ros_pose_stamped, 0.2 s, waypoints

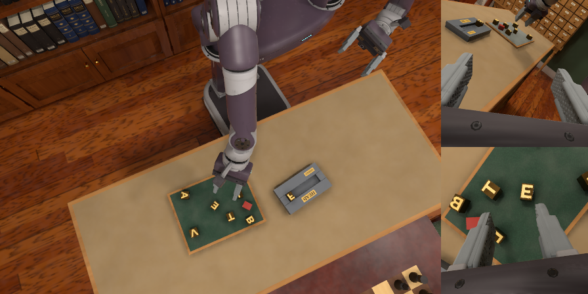R 452 -391 96, 35 -39 -85, -76 -65 -2, 49. L 299 144 152, 36 -93 -8, -87 -36 33, 94. Base. Camera 546 -451 959, -24 12 -96, 48 88 -1
right_pose: {position: {x: 0.4515, y: -0.3906, z: 0.0964}, orientation: {x: 0.873, y: -0.405, z: 0.252, w: 0.107}}
right_gripper: {position: 0.0491}
left_pose: {position: {x: 0.2991, y: 0.1438, z: 0.1524}, orientation: {x: 0.666, y: -0.310, z: 0.487, w: 0.471}}
left_gripper: {position: 0.0940}
base: {forward: 0.0000, left: 0.0000, turn_left: 0.000}

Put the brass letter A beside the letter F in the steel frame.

right_pose: {position: {x: 0.4278, y: -0.4297, z: 0.0939}, orientation: {x: 0.904, y: -0.345, z: 0.237, w: 0.083}}
right_gripper: {position: 0.0541}
left_pose: {position: {x: 0.2993, y: 0.1437, z: 0.1523}, orientation: {x: 0.667, y: -0.310, z: 0.487, w: 0.471}}
base: {forward: 0.0001, left: 0.0000, turn_left: 0.000}
